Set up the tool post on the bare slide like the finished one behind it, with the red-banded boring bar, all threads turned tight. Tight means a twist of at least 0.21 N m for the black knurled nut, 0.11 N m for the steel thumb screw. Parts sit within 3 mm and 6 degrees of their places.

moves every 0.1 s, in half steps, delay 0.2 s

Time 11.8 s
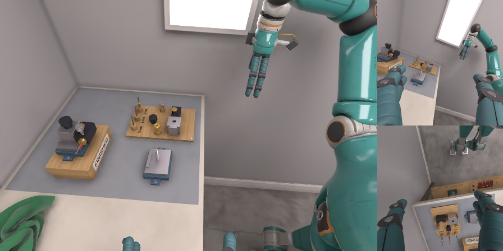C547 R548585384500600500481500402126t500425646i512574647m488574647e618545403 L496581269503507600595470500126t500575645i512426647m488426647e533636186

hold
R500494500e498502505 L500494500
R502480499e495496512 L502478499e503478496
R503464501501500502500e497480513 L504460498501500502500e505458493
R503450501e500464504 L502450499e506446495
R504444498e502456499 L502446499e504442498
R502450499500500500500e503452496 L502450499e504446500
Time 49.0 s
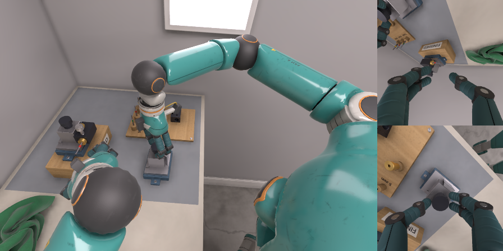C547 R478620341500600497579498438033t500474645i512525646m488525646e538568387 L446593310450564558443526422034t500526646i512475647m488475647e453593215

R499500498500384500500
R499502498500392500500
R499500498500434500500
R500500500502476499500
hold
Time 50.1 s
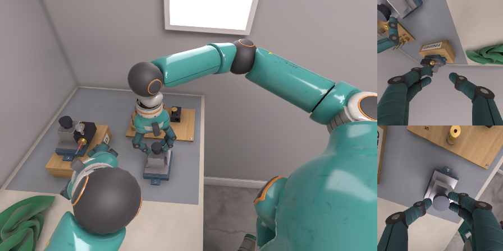C547 R478620341502600499592499539028t500477645i512522647m488522646e536569385 L446593310450564558443526422034t500526646i512475647m488475647e453593215

Rt500511497i500491497m500492498
Rt500519492i500484494m500486495
Rt500519492i500484494m500485495
R500500500500508500500i500483495m500485495
R500498500498548501500t500517493m500486495e504490503
R501498502498592501500i500484495
R501500502501612502500m500487496
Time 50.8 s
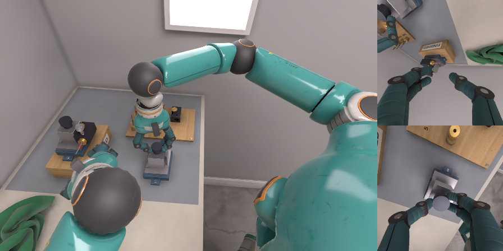C547 R478620341502600499595499532022t500480644i512520646m488519646e537568386 L446593310450564558443526422034t500526646i512475647m488475647e453593215

R501500502501614502500t500517494i500485495m500488496
R503498501500616500500e505490504
R503500501498616501500t500516494i500486495
R503500501501616502500m500489496
R503500501501616502500t500517493e506488504
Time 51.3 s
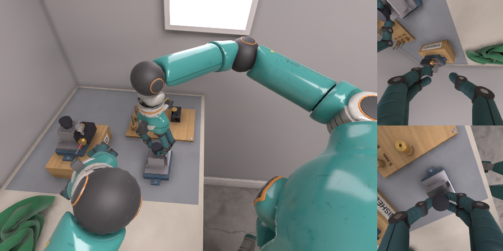C547 R478620341500600498575498434023t500479645i512519646m488518646e538567387 L446593310450564558443526422034t500526646i512475647m488475647e453593215

R503500501500616500500i500487496
R504500500498616501500
R504500498498616501500t500516494i500488496m500490497
R504500498500616500500e501486497
R504500498500616500500
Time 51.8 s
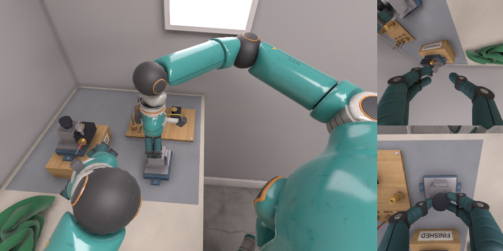C547 R478620342498600499467498406023t500479645i512519646m488519646e539565387 L446593310450564558443526422034t500526646i512475647m488475647e453593215

R503500496500614500500
R503500496500614500500t500515495i500488496e498488496
R502500495501616502500m500490497
R502498495501616502500t500514495
R502500495498616501500i500489496e496488493
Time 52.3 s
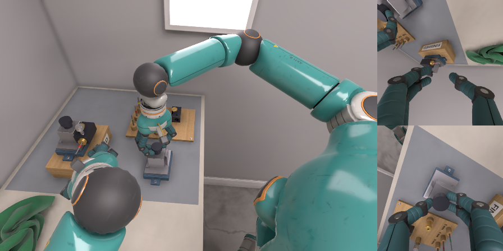C547 R479620342498600501401499486023t500479645i512520646m488519646e538561386 L446593310450564558443526422034t500526646i512475647m488475647e453594215

R500500496498616501500
R500500496501614502500t500512496m500491497
R497500495501616502500
R497500495498616501500i500489497e495486491
R498500496498614501500
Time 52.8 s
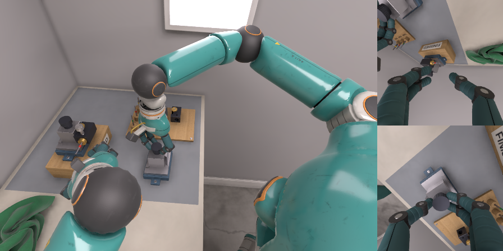C547 R479620341500600502442499581023t500480645i512520646m488519646e538559385 L446593310450564558443526422034t500526646i512475647m488475647e453593215

R496498497501614502500
R496500497501616502500
R497500499499610503500e501488497
R497498499498568501500
R499498498500524500500t500511496m500491497
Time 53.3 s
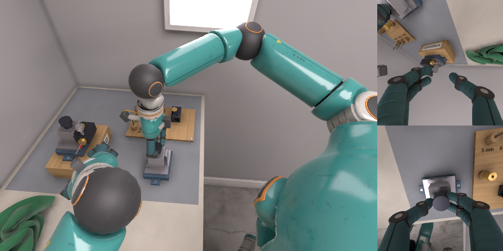C547 R478620341502600501534499594023t500480645i512521647m488520646e538556384 L446593310450564558443526422034t500526646i512475647m488475647e453593215

Rt500510496
Rm500492497
Rt500508497i500492497m500494498
Rt500503499i500497499m500498499
Rt500499500i500501500m500501500
Rt500498500i500502500m500502500
R500500500t500497500i500503500m500503500
Rt500497500
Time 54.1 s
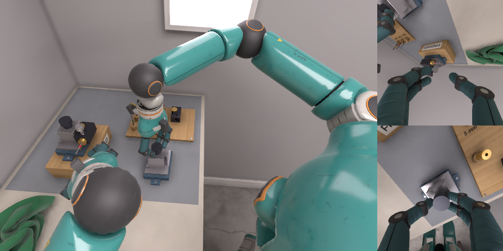C547 R478620341502600500552499586026t500479645i512522647m488521646e538555384 L446593310450564558443526422034t500526646i512475647m488475647e453593215

Ri500502500m500502500
hold
R500500500500492500500t500499500
R500500500500452500500t500499500
R502500499499408498500t500499500
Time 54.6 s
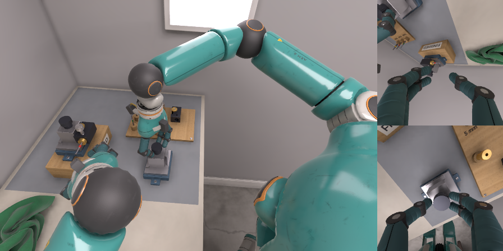C547 R478620341502600500550499587032t500475645i512525647m488524647e538555384 L446593310450564558443526422034t500526646i512475647m488475647e453593215

R503502501501388497500e498508501
R503500501502386499500
R503500501500384500500t500499500
R503500501499384498500e503510505
R501500502499386498500
